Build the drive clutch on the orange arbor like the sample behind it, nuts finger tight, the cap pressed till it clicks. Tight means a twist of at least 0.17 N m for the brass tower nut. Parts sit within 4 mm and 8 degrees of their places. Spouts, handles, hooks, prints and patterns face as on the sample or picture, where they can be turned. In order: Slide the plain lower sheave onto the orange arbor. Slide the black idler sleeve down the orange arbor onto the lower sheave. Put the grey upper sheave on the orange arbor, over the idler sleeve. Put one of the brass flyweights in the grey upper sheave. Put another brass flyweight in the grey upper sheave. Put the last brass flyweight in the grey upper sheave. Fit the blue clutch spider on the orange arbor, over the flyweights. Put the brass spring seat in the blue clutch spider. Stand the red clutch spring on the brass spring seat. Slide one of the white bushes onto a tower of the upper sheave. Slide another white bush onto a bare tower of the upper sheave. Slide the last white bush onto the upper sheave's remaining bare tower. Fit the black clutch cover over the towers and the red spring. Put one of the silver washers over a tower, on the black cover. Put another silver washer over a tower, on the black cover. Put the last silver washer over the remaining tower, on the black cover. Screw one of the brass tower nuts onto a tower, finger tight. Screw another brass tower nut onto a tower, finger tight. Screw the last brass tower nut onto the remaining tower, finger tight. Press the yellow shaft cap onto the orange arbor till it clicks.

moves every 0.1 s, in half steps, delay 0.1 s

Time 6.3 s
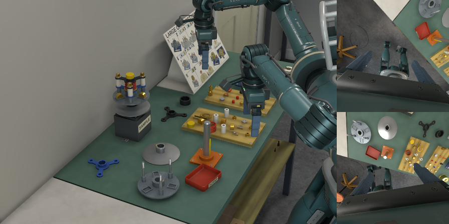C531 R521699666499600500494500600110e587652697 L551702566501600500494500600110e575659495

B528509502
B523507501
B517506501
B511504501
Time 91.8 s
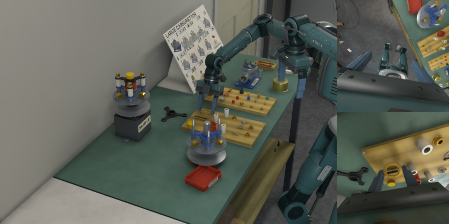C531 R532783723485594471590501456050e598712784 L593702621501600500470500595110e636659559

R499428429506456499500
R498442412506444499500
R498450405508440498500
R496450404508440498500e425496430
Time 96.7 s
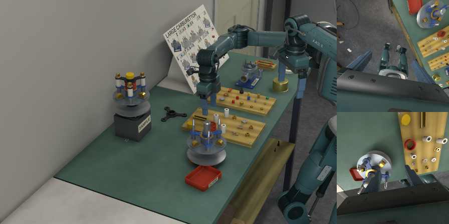C531 R533760681504600497547501588063e568711750 L593702620501600500470500595110e636659559

R511574570503500507500
R510572567503502507500
R507556554
R506538536502500501500
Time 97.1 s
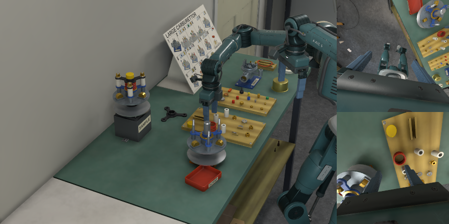C531 R535776695500600499547501588063e575715762 L593702621501600500470500595110e636659559

R504518517502500501500
R501506506
hold
hold
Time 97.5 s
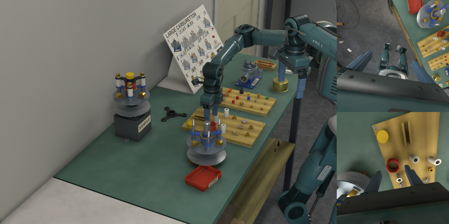C531 R536779699499600500547500588063e576716763 L593702620501600500470500595110e636659559

R500512500500500500495
R500526500
R500536500
R500538500
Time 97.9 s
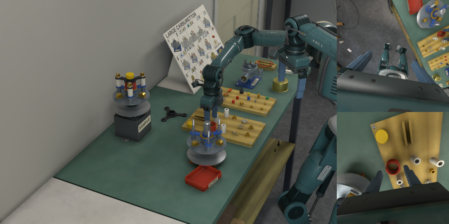C531 R536784699499600500547500588058e576717763 L593702620501600500470500595110e636659559

R500532500
R500522500
R500510500
hold
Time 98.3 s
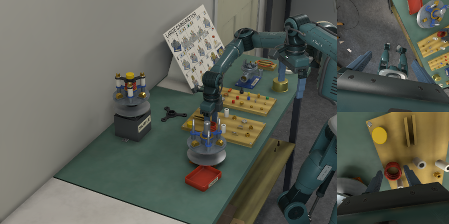C531 R536789699499600500547500588058e576719762 L593702620501600500470500595110e636659559

R500500500
hold
R500500500500500500478
hold
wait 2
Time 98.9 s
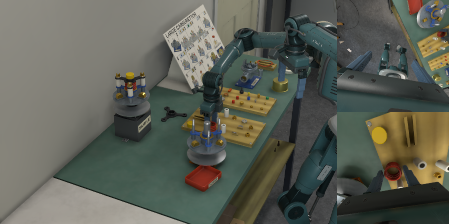C531 R536789699499600500547500588045e576719762 L593702620501600500470500595110e636659559

hold
hold
R500496500
R499480494500500500504
R497460489
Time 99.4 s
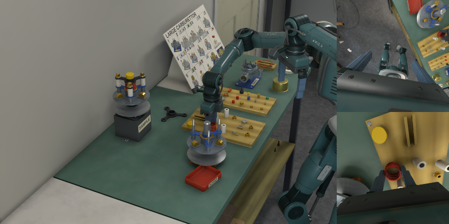C531 R536788699499600500547500588043e576719762 L593702621501600500470500595110e636659559

R494438468
R492424448
R489418437
R490418433500498500500
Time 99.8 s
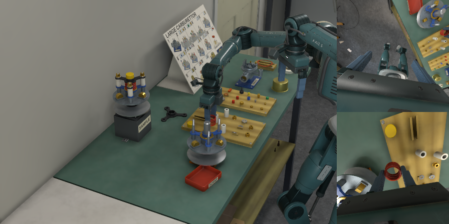C531 R534773689499600500547500588043e571715756 L593702620501600500470500595110e636659559

R489418430
R489418430e471462440
R489422427500498500500
R488428424
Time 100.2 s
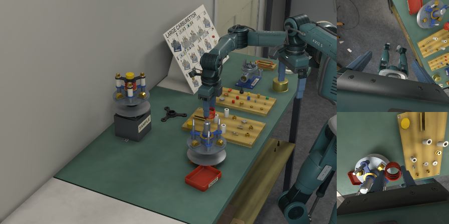C531 R532755674499600500546500589043e565707742 L593702621501600500470500595110e636658559

R488440417
R487452414
R487470429500498500500
R491484450
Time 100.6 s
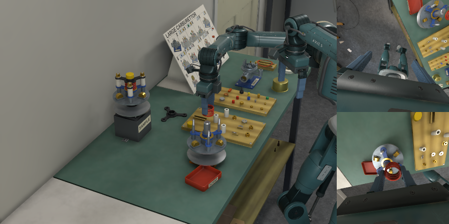C531 R530745657500600501545500589043e561702724 L593702620501600500470500595110e636658559

R495494474
hold
hold
hold
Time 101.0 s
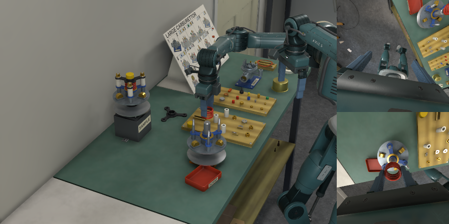C531 R529744653499600500545500589043e561701721 L593702621501600500470500595110e636658559

hold
R500516500
R500536500
R500552500
R500558500
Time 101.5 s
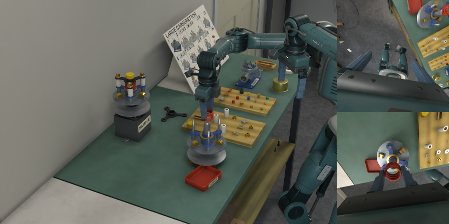C531 R529749653499600500545500589043e561705721 L593702620501600500470500595110e636658559

R502558501
R500552500
R500538500
R500524500
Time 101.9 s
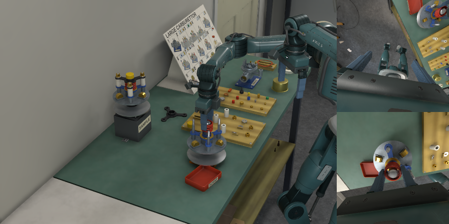C531 R529761653500600500545500589043e561710722 L593702620501600500470500595110e636658559

R500516500
R500516500
R500510500
hold
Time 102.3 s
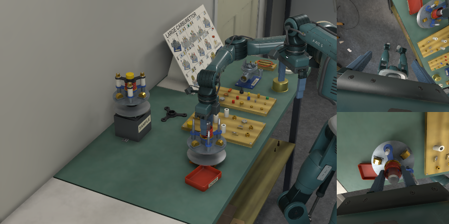C531 R529765653499600500545500589043e561711722 L593702620501600500470500595110e636658559

hold
R500502500500500500513
hold
hold
hold
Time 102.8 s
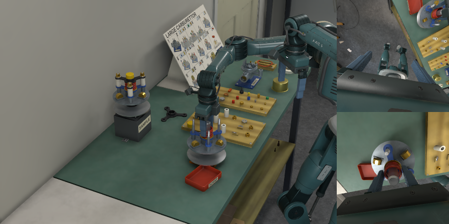C531 R529765653499600500545500589056e561711722 L593702620501600500470500595110e636658559

R500488500
R500468500
R505444508
R511424523
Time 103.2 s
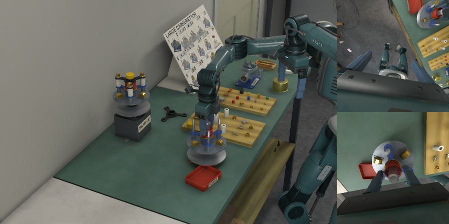C531 R529760653499600500545500589056e561708723 L593702620501600500470500595110e636658559

R522436549500502500500
R535476576
R541520589500502500500
R541550586500504500500
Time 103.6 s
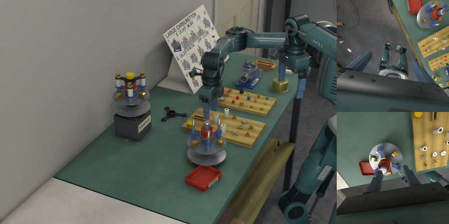C531 R535751666499600500546501589056e564706739 L593702620501600500470500595110e636659559

R541568579
R536576574501502498500
R534578570501502498500
R532578569
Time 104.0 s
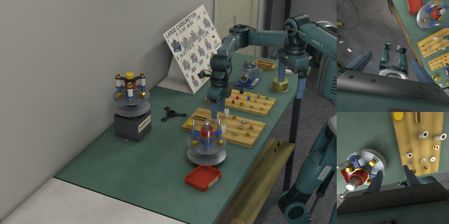C531 R543766683499600500548501588056e571713756 L593702620501600500470500595110e636659559

R529568560500502500500
R521550546
R514532527
hold
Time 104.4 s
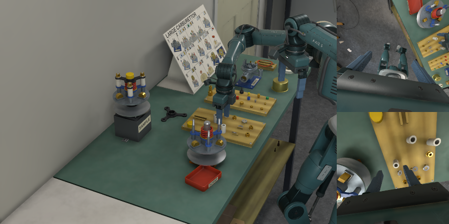C531 R548779694499600500549501587056e577716765 L593702621501600500470500595110e636659559

hold
hold
R500510500500502500478
R500524500
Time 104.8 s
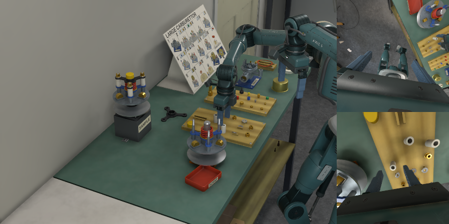C531 R549780695499600500549501587056e577717765 L593702620501600500470500595110e636658559

R500532500
R498534499
R500528500
R500520500
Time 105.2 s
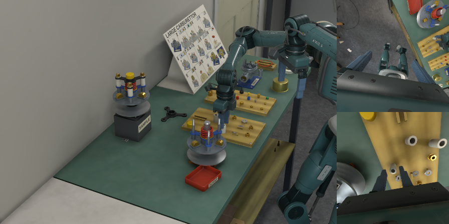C531 R549786695499600500549501587034e577719764 L593702620501600500470500595110e636658559

R500510500
hold
hold
R499500502501500498477
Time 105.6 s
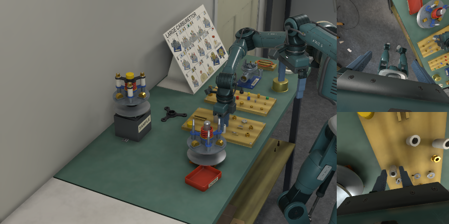C531 R549788695499600500549501587034e577720764 L593702620501600500470500595110e636658559

hold
hold
hold
hold
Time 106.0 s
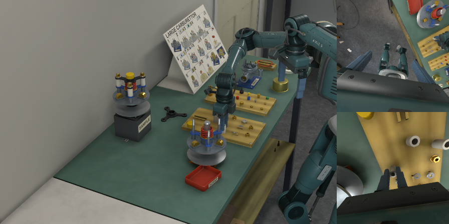C531 R548788695500600500549500587018e577720764 L593702620501600500470500595110e636658559

hold
R499496497
R498482496
R492462490
R475442475499502502500e480478478
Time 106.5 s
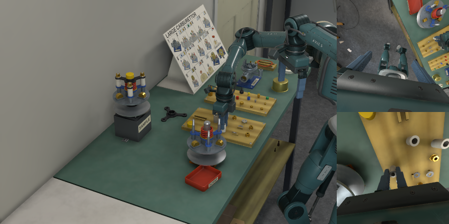C531 R548784694499600500549500587018e577719763 L593702621501600500470500595110e636658559

R462432458500504500500e469474462
R453426447500506500500e463472446
R448426444500506500500
R448426444500506500500
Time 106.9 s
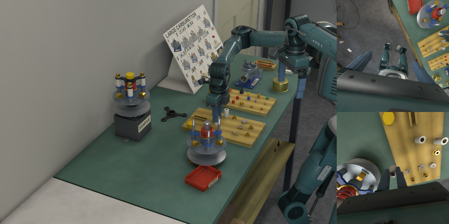C531 R538769684499600500553500585018e569713753 L593702620501600500470500595110e636659559

R449428442500506500500
R447430441499506502500
R447430441499506502500
R445436440499506502500
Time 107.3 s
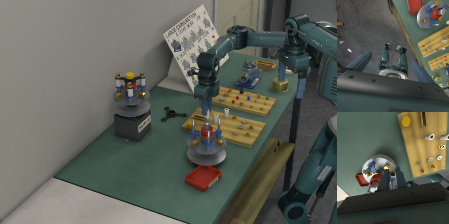C531 R527753671499600500557500582018e563706737 L593702620501600500470500595110e636659559

R445444440500506500500
R455462451502504501500
R467480466501504503500
R482492484
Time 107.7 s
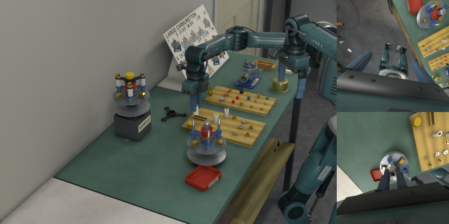C531 R517745661499600501560500580018e561701722 L593702620501600500470500595110e636659559

hold
R500500500
hold
R500504500
R500518500
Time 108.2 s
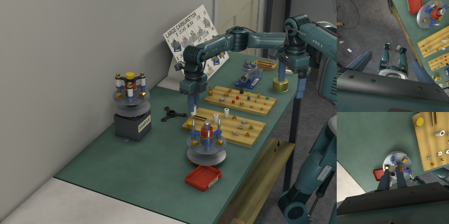C531 R517744660499600500560501580018e561701721 L593702620501600500470500595110e636659559

R499534502
R499534502
R500528500
R500528500
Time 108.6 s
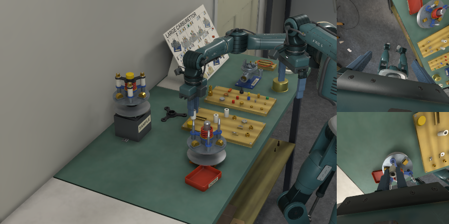C531 R516750660499600500560501580018e561704721 L593702620501600500470500595110e636659559

R500532500
R500528500
R500524500
R500530500
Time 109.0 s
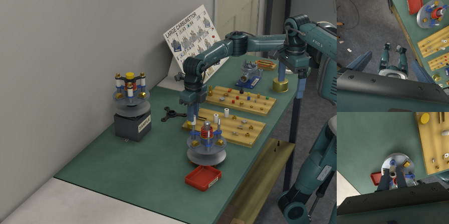C531 R517756660499600500560501580018e561707722 L593702620501600500470500595110e636659559

R500540500
R500538500
R500528500
R500512500
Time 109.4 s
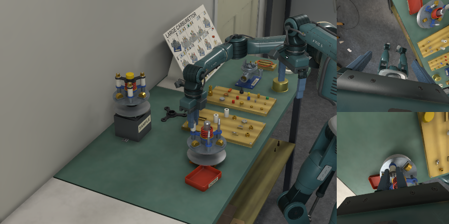C531 R517764660499600500560501580018e561711722 L593702620501600500470500595110e636659559

hold
hold
R500502500500500500516
hold
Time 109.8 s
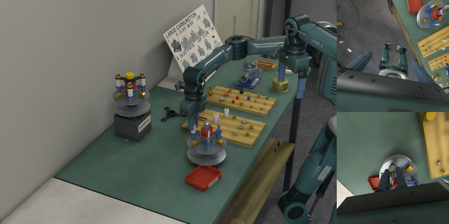C531 R517765660499600500560501580018e561711722 L593702620501600500470500595110e636659559

hold
hold
R500488500
R500470500
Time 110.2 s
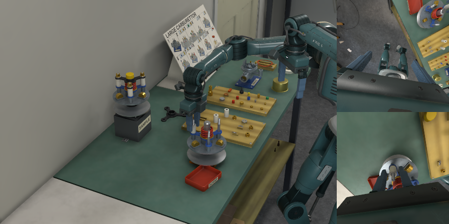C531 R517765660499600500560501580034e561710722 L593702620501600500470500595110e636659559

R505446508
R511426523
R522440549500502500500
R534484575
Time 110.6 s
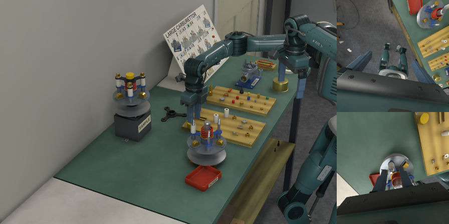C531 R518752663498600500560501580034e561705728 L593702620501600500470500595110e636659559

R541524589499502497500
R542544592499502497500
R542552587501502498500
R542556585
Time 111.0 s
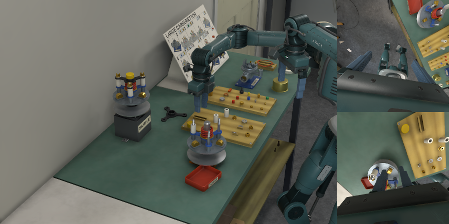C531 R527757682499600500561501579034e567709749 L593702621501600500470500595110e636659559

R540558584500502500500
R539558585
R539556585501502498500
R540554584501504498500
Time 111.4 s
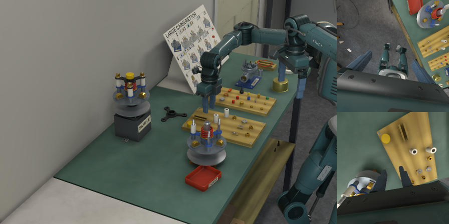C531 R535770700499600500562501578034e578713766 L593702621501600500470500595110e636659559

R536548571
R526536553
R515522533
hold
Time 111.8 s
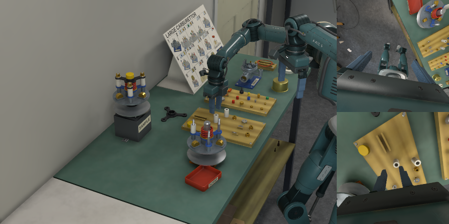C531 R542779714499600500563501577034e587714776 L593702621501600500470500595110e636659559

hold
hold
R500510500
R500524500
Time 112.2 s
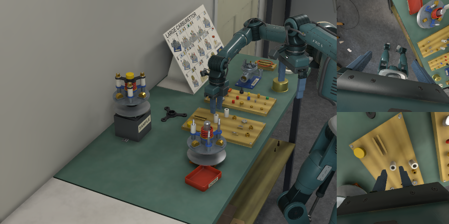C531 R542780715499600500563501577034e587714776 L593702620501600500470500595110e636659559

R500532500
R498534499
R500528500
R500520500
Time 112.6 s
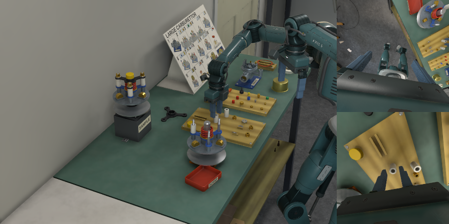C531 R542787715499600500563500577034e586716775 L593702620501600500470500595110e636659559

R500510500
hold
hold
hold
R500500500500500500478
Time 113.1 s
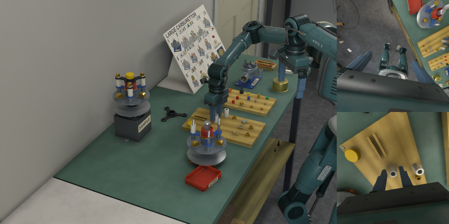C531 R542788715499600500563500577034e586716775 L593702620501600500470500595110e636659559

hold
hold
hold
hold
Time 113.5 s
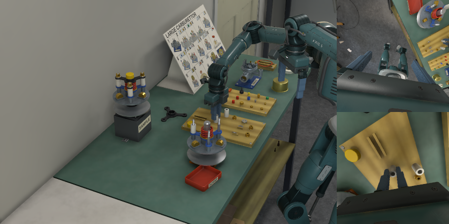C531 R542788715499600500563500577018e586716775 L593702620501600500470500595110e636659559

hold
R500488496
R499470490500498500500
R499450471500494500500
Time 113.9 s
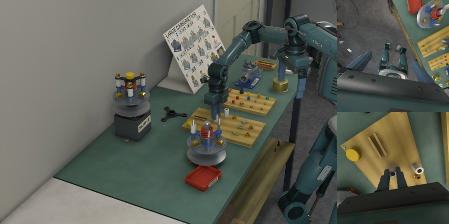C531 R542785714499600500563500578018e586716775 L593702621501600500470500595110e636659559

R499434445500488500500e468480471
R498428423500484500500
R496428415500482500500
R496430411501482498500
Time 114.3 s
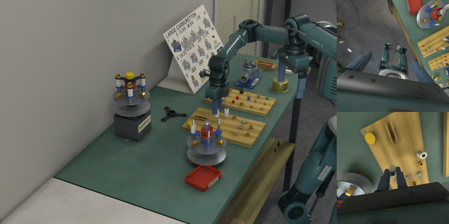C531 R542771699499600500554500584018e578712766 L593702620501600500470500595110e636659559

R496430411500482500500
R498430412500480500500
R498430412498480499500
R496434411498482499500
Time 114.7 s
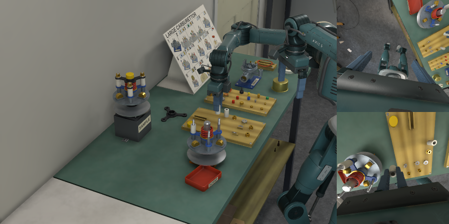C531 R541755680500600500542500591018e568708751 L593702620501600500470500595110e636659559

R496438408500482500500
R497450418500482500500
R498468435499486502500
R498484461499492502500
